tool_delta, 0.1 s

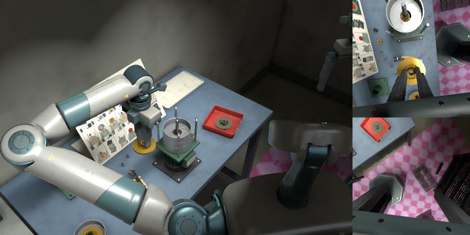R 547 669 854, 0 100 1, 99 0 14, 128. L -109 817 735, 0 100 0, 76 0 -66, 23. Base. Camera 1088, 0 69 72, 100 0 0

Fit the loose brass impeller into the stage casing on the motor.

R500500500500500500500 L569517452500500500477 B500500500
